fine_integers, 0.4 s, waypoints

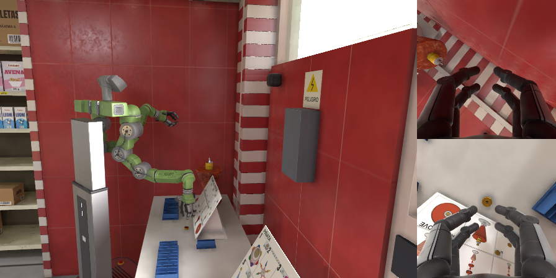R 259 -523 96, 1 1 -100, 16 99 1, 30, tips 19 -23 147, 18 23 147, -18 23 147, -18 -23 147. L 544 -84 638, 89 -30 -35, 45 38 81, 23, tips 19 19 146, 18 -20 147, -18 -20 147, -18 20 147. Base. Camera -835 -1679 864, 73 66 -17, 67 -74 1
25917,-52339,9566,2499,31226,150,3034,1866,-2330,14665,1842,2304,14655,-1842,2317,14661,-1842,-2284,14660,54391,-8379,63826,12385,15195,4738,2297,1867,1940,14622,1842,-1957,14682,-1842,-1951,14673,-1842,1956,14652,0,0,0

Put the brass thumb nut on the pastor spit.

25152,-52209,8817,3003,31245,7,2963,1866,-2267,14620,1842,2290,14672,-1842,2344,14668,-1842,-2312,14668,54429,-8370,63818,12369,15188,4777,2303,1867,1950,14706,1842,-1988,14637,-1842,-2033,14655,-1842,1963,14648,0,-1,-1
